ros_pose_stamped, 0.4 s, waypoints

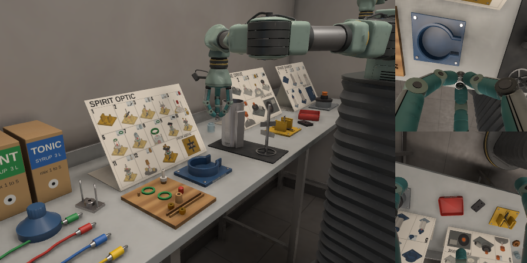R 393 -380 372, 0 0 -100, 0 100 0, 142, tips 0 -82 147, 71 41 147, -71 41 147. L 386 506 203, 0 1 -100, 81 -59 0, 10, tips 0 12 146, 12 -7 146, -11 -7 146. Base. Camera -372 1109 458, 78 -54 -32, -57 -82 -1
right_pose: {position: {x: 0.3935, y: -0.3802, z: 0.3720}, orientation: {x: 0.000, y: -1.000, z: 0.000, w: 0.001}}
right_gripper: {position: 0.1421}
right_thumb: {thumb_x: 0.0000, thumb_y: -0.0818, thumb_z: 0.1467}
right_index: {index_x: 0.0707, index_y: 0.0408, index_z: 0.1467}
right_middle: {middle_x: -0.0707, middle_y: 0.0408, middle_z: 0.1467}
left_pose: {position: {x: 0.3860, y: 0.5056, z: 0.2033}, orientation: {x: -0.892, y: -0.452, z: -0.004, w: 0.004}}
left_gripper: {position: 0.0097}
left_thumb: {thumb_x: 0.0000, thumb_y: 0.0117, thumb_z: 0.1458}
left_index: {index_x: 0.0119, index_y: -0.0069, index_z: 0.1463}
left_middle: {middle_x: -0.0114, middle_y: -0.0066, middle_z: 0.1463}
base: {forward: 0.0000, left: 0.0000, turn_left: 0.000}

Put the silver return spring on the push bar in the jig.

right_pose: {position: {x: 0.3935, y: -0.3805, z: 0.3719}, orientation: {x: 0.000, y: -1.000, z: -0.001, w: 0.000}}
left_pose: {position: {x: 0.4243, y: 0.3565, z: 0.2449}, orientation: {x: -0.902, y: -0.433, z: -0.002, w: 0.003}}
left_gripper: {position: 0.0000}
left_thumb: {thumb_x: 0.0000, thumb_y: 0.0048, thumb_z: 0.1424}
left_index: {index_x: 0.0017, index_y: -0.0013, index_z: 0.1406}
left_middle: {middle_x: -0.0004, middle_y: -0.0019, middle_z: 0.1410}
base: {forward: -0.0001, left: 0.0000, turn_left: 0.000}
